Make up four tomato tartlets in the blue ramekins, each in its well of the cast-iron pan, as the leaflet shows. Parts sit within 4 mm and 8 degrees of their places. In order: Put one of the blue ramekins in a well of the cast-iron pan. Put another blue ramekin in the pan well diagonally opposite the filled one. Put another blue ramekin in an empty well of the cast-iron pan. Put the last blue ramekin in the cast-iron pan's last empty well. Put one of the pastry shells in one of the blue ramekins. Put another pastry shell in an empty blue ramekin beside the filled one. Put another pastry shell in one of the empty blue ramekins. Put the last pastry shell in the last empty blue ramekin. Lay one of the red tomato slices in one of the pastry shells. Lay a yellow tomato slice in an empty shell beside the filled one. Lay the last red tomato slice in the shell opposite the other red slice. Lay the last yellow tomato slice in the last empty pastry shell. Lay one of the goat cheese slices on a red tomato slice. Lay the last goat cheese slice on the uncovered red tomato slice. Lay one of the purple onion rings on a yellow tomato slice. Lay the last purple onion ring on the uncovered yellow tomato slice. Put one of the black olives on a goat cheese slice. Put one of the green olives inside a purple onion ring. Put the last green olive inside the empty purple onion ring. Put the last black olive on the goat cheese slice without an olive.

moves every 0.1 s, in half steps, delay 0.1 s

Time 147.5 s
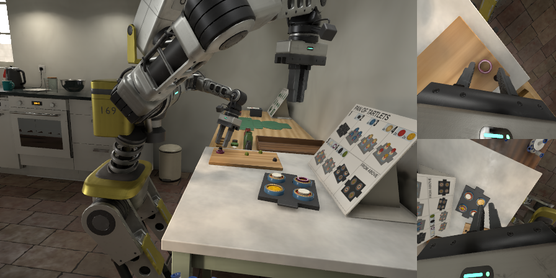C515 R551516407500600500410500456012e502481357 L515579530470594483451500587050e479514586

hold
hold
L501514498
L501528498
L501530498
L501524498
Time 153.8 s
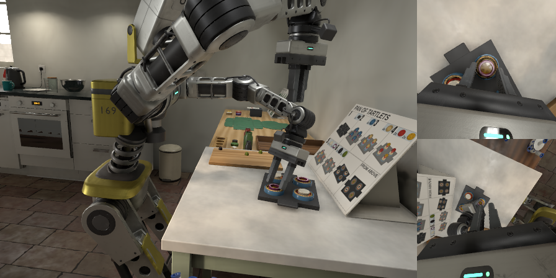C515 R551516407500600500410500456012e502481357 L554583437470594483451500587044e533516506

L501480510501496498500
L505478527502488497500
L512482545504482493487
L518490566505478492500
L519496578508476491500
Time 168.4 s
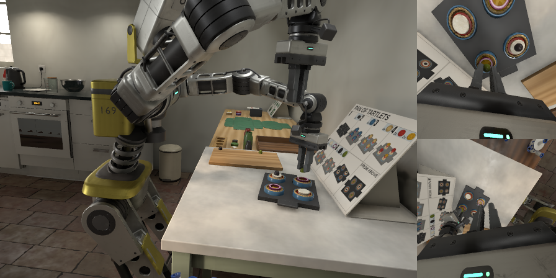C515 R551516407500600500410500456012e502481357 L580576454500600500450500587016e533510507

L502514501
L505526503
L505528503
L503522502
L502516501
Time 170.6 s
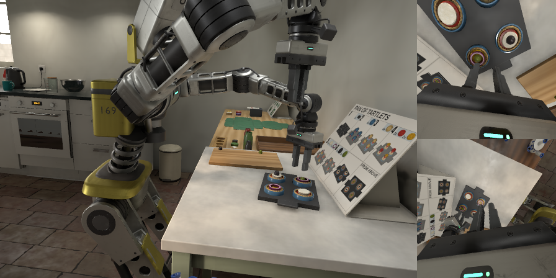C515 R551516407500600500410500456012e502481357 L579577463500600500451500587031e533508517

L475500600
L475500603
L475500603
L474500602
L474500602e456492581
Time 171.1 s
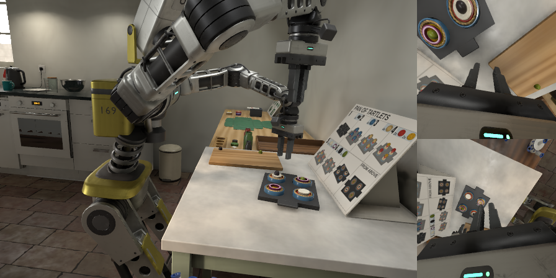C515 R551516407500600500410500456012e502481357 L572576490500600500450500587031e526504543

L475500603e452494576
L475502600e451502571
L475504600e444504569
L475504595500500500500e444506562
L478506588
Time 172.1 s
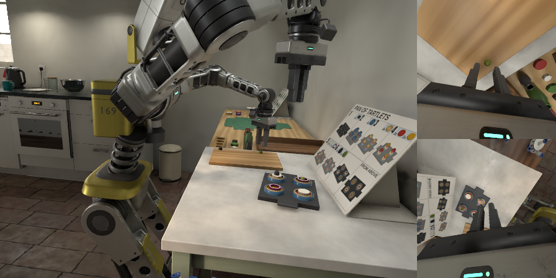C515 R551516407500600500410500456012e502481357 L561579534500600500451500587031e503506574

L499500502
hold
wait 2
L501514498
L499528497
L499532497
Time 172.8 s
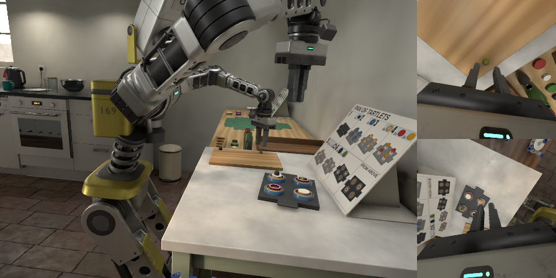C515 R551516407500600500410500456012e502481357 L561580535500600500450500587031e503507574

L501526498
L500518500
L500512500
L500508500
hold
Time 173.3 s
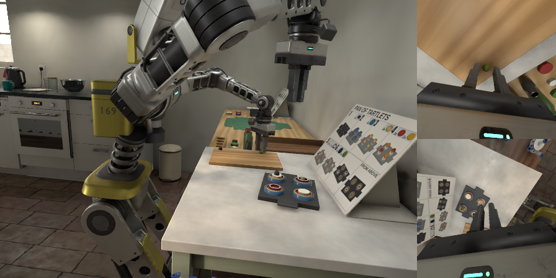C515 R551516407500600500410500456012e502481357 L561586535500600500451500587031e504509573

hold
L500500500500500500483
hold
hold
hold
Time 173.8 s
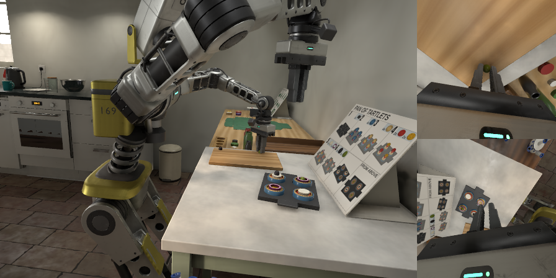C515 R551516407500600500410500456012e502481357 L561586535500600500450500587016e504509573

hold
hold
L500490500
L501480498
L500468493
L498458485
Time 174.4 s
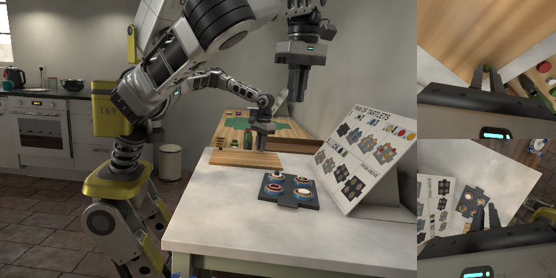C515 R551516407500600500410500456012e502481357 L561584534500600500450500587016e504509573

L496458462e510478488
L496466436e522474476
L494482416e534476465
L493494406
L492500400
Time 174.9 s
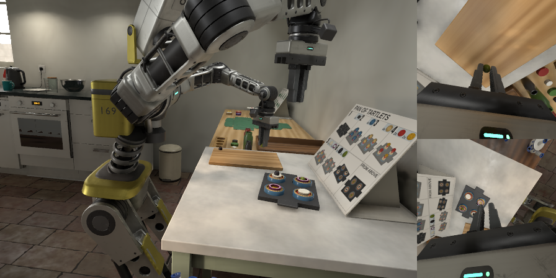C515 R551516407500600500410500456012e502481357 L560575519500600500451500587016e508503569

L490500399
L490500399
L492500400
L492500400
L492500400
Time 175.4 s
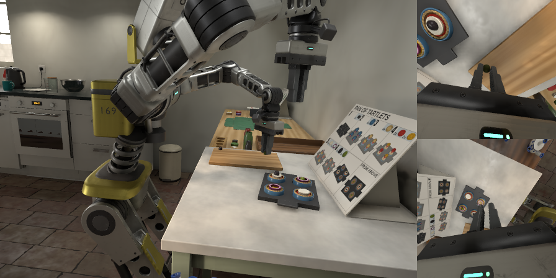C515 R551516407500600500410500456012e502481357 L557575489500600500450500587016e523501549

L492500400e534494420
L492500400
L493500399
L492500400
L492500400
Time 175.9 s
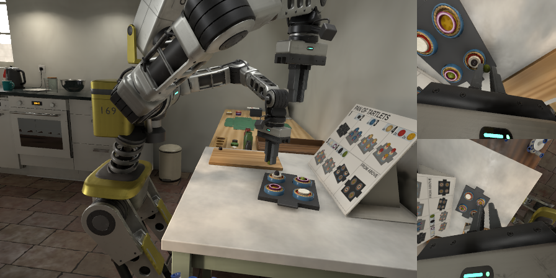C515 R551516407500600500410500456012e502481357 L555575464500600500450500587016e529501531

L491502402
L493504410
L494504423
L495502445
L497502467
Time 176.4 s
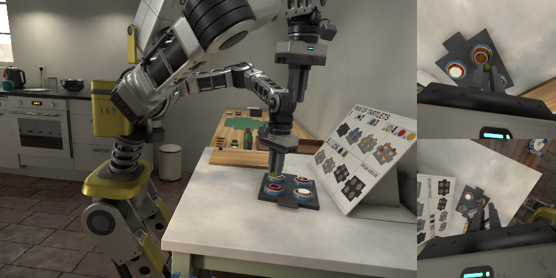C515 R551516407500600500410500456012e502481357 L553576440500600500451500587016e532504508

L501502484
L500502493
hold
hold
hold
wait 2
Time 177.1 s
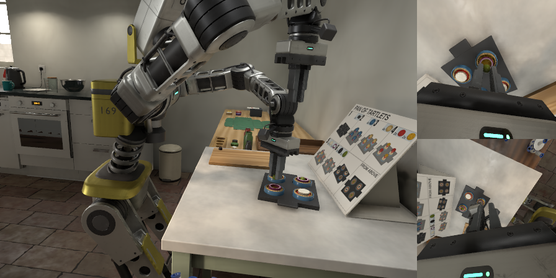C515 R551516407500600500410500456012e502481357 L553576437500600500451500587016e531505504

L502512501
L502524501
L500528500
L500524500
L500518500
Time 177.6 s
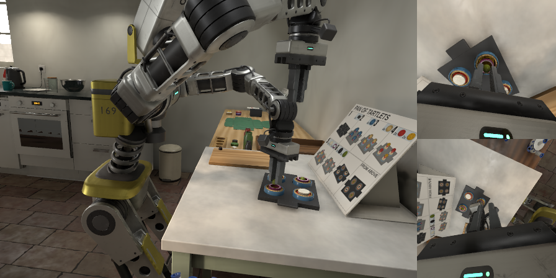C515 R551516407500600500410500456012e502481357 L553581437500600500450500587016e532507503

L500512500
L500506500
hold
L500502500
hold
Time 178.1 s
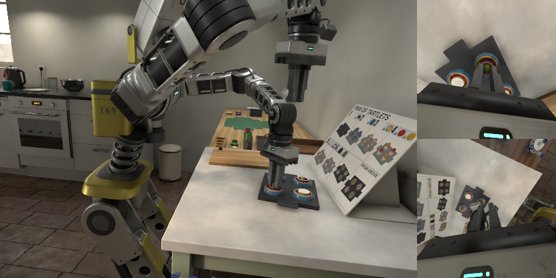C515 R551516407500600500410500456012e502481357 L553583437500600500450500587016e532508503

hold
hold
L500500500500500500509
hold
hold
hold
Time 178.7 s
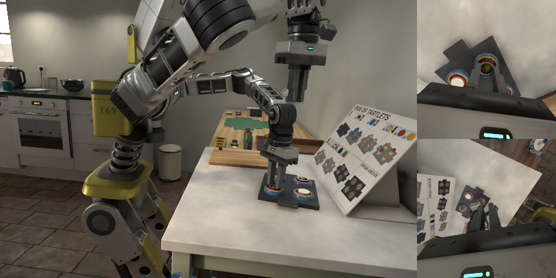C515 R551516407500600500410500456012e502481357 L553583437500600500450500587025e532509503

L500494500
L500486500
L497478508500502500500
L493470519499506502500
L488470537498508503506
L480482558498510506500
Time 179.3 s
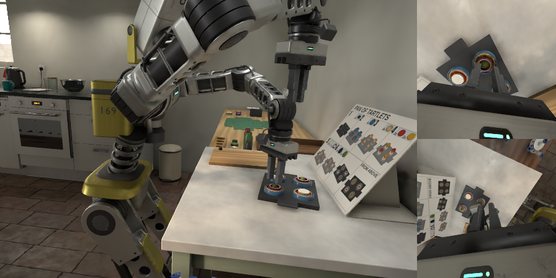C515 R551516407500600500410500456012e502481357 L552578440499600499453500588027e532505509

L472492577498512506500
L469498587497514505500
L468500591498514506500e485486595
L467500593498512506500
L467500593498512506500
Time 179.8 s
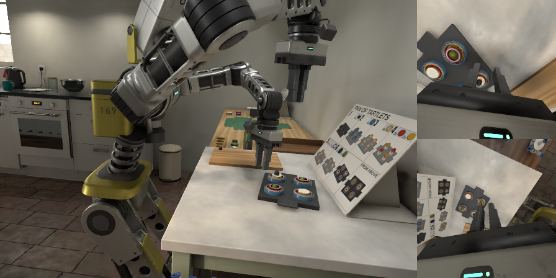C515 R551516407500600500410500456012e502481357 L545576462495600497463500593031e529501533

L467500593500512507500
L467500593500512507500
L467500593498512506500
L467502593498512506500
L467502593500512507500
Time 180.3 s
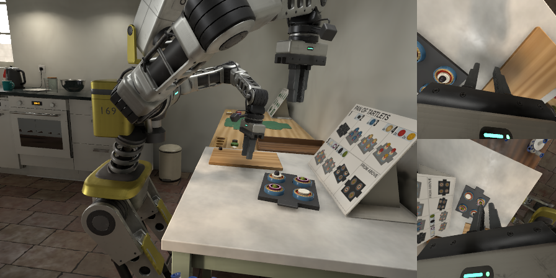C515 R551516407500600500410500456012e502481357 L535576487489599496474501597031e518503557

L468500591500512507500e440504573
L468498591500512507500
L466500592500514507500
L467502593501514506500
L468502591501512506500
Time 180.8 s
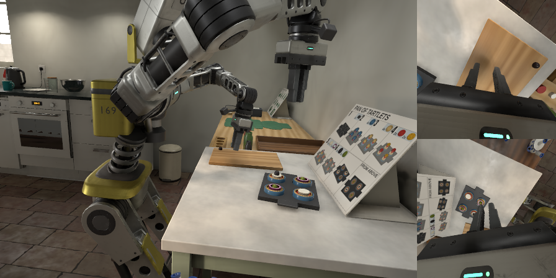C515 R551516407500600500410500456012e502481357 L526576512483598497486500599031e499507576

L468502591500512507500
L469504589500512507500
L471508583501512506500
L476508568501510506500
L484508547501508503500
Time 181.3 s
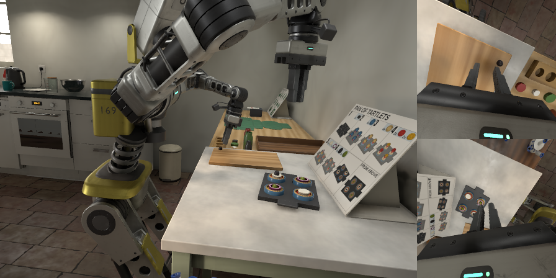C515 R551516407500600500410500456012e502481357 L518578536477597499497500600031e478514586

L492506528
L496502514502502501500
L498500506
hold
hold
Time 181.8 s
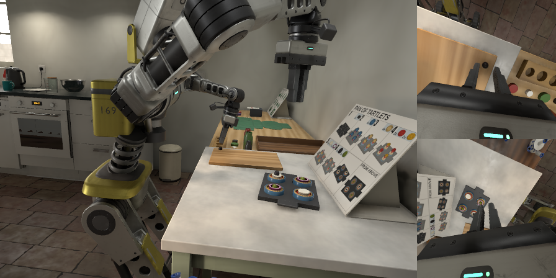C515 R551516407500600500410500456012e502481357 L516579541476597500501500600031e475515587

hold
L501516498
L501530498
L500532500
L500526500
L498520499
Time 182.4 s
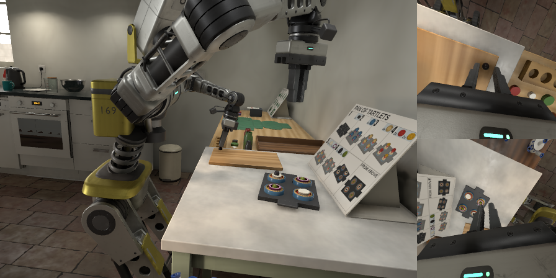C515 R551516407500600500410500456012e502481357 L516583541476597500500500600031e476516587

L500512500
L500506500
hold
L500502500
L500500500500500500483
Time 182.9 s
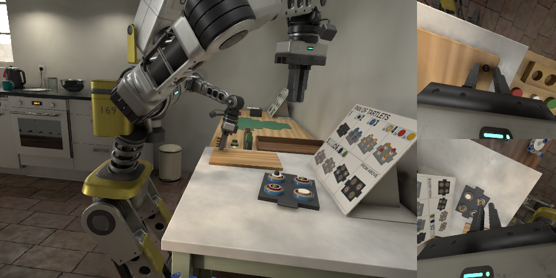C515 R551516407500600500410500456012e502481357 L516587541476597500500500600031e476516587

L500500500
hold
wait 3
L500492500
L500480500
L503468495500490500500
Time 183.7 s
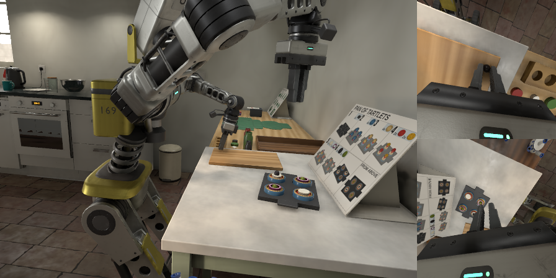C515 R551516407500600500410500456012e502481357 L516585541476597500500500600016e476516587

L507460485500478500500
L518460464500470500500e524476492
L529468443500466500500
L541482424500464500500
L545494410499464502500
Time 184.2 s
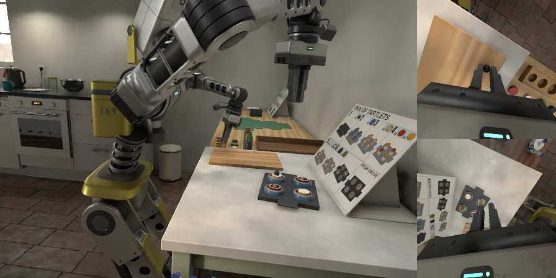C515 R551516407500600500410500456012e502481357 L521576532477597495476500597016e485510584

L548500405499464502500
L548502405500462500500
L548502405498462499500
L550500406498464499500
L550500406498464499500e567484436
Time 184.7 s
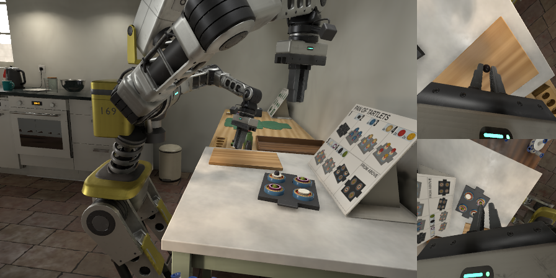C515 R551516407500600500410500456012e502481357 L534576506479597487445500583016e507505569

L548502405500464500500
L547502407500464500500
L549502408499464497500
L550500406499462497500
L550500406498462499500
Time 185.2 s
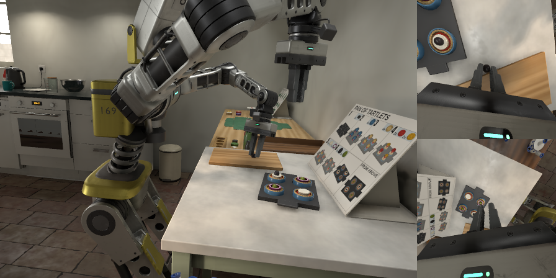C515 R551516407500600500410500456012e502481357 L547576481485597481420499560016e523503549

L550500406498464499500
L550500406498464499500
L548502405500464500500
L549502408501464498500
L549500408499464497500
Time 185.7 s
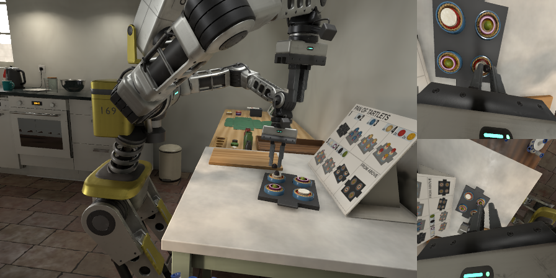C515 R551516407500600500410500456012e502481357 L559576457491597477405499533016e530504531

L548500410499464497500
L544500419498464499500
L537500431500466500500
L528500452501474498500
L518500471499484497500
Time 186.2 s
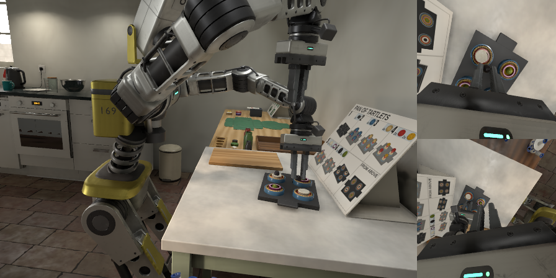C515 R551516407500600500410500456012e502481357 L571576433500597476400499497016e532508503

L510502488498492499500
L505502496
hold
L501500498
hold
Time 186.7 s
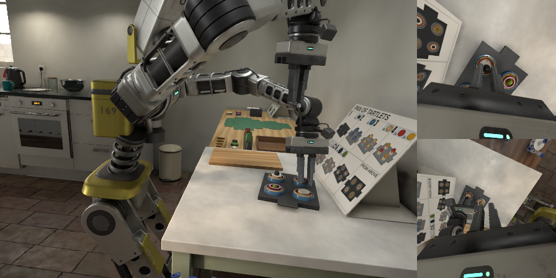C515 R551516407500600500410500456012e502481357 L573577430502597476400500492016e532509501

L500500500
hold
hold
L501510503
L500522504
L500524504
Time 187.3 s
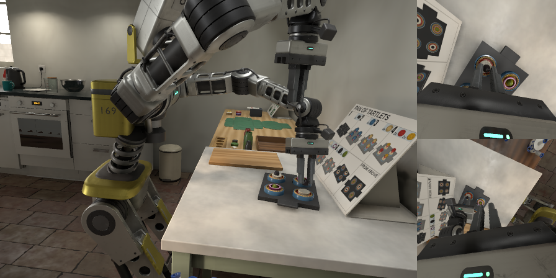C515 R551516407500600500410500456012e502481357 L573578430502597476400500492016e532509501

L501520503
L499514502
L500510500
hold
L500502500
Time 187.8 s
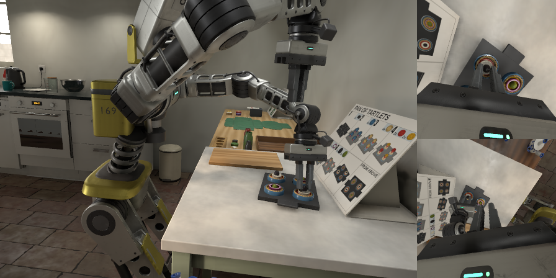C515 R551516407500600500410500456012e502481357 L573582431502597476400500492016e532512501

hold
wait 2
L500500500501500498508
hold
L498500499500500500500
hold
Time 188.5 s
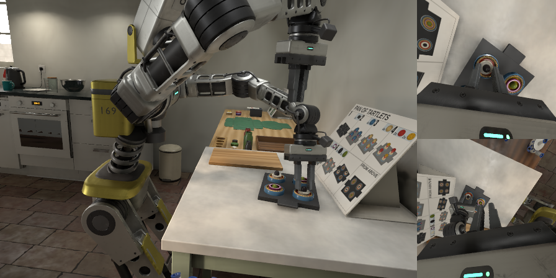C515 R551516407500600500410500456012e502481357 L573582431502597476400500492024e532512501

L500496500
L500488500
L500474504502500501500
L495462511504500500500
L491452525507500500540
L487444539509500501540
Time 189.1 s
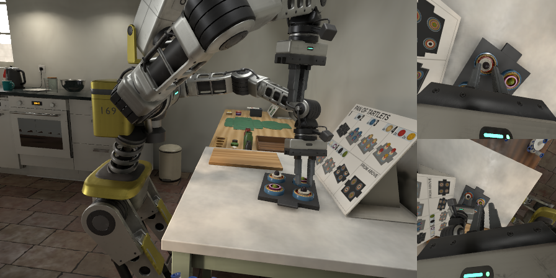C515 R551516407500600500410500456012e502481357 L573577432502597477400500492024e532508502

L483438553511500502540
L479434563511500502535
L476430568511500502500e482436550
L477430570511500502500e478438550
L478430569512500500500e478450550
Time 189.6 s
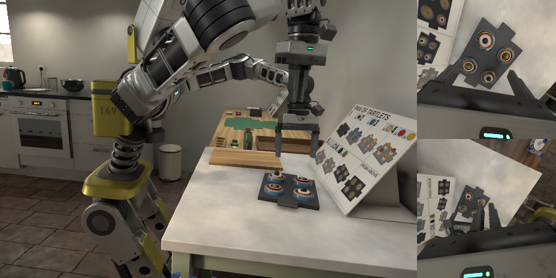C515 R551516407500600500410500456012e502481357 L567558448501599487400500492100e528490517

L478430569512500500500e476456549
L477432566511500502500
L479438560512500503500
L483450549511500502500
L489466536506500502500
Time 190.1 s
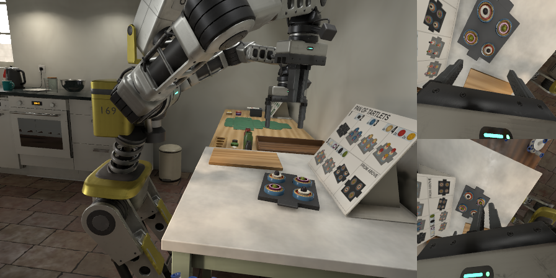C515 R551516407500600500410500456012e502481357 L561540466501600497400501492100e521480528

L493480522503500502500
L496488510
L499496502502500501500
L500500500
hold
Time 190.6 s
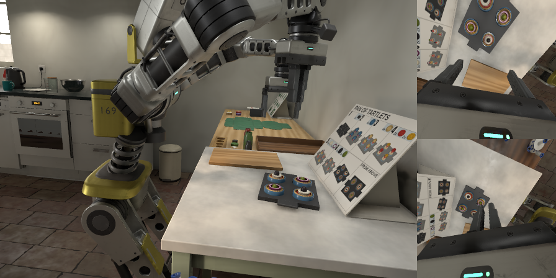C515 R551516407500600500410500456012e502481357 L560536470500600500400500492100e520479530

hold
R500500500500500500540 L500500500
R500500500500500500540
R500500500500500500540
R500500500500500500540
R500500500500500500540
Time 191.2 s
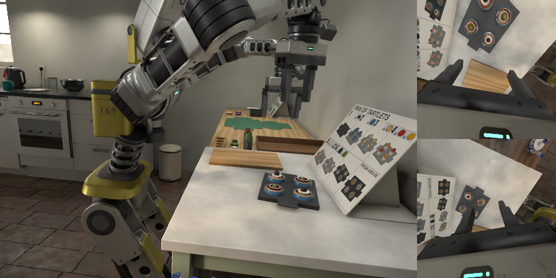C515 R551516407500600500410500456053e502481357 L560536470500600500400500492100e520479530

R500500500500500500517
hold
hold
hold
hold
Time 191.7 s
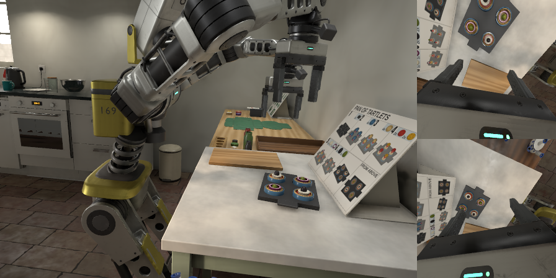C515 R551516407500600500410500456099e502481357 L560536470500600500400500492100e520479530

hold
hold
hold
hold
hold
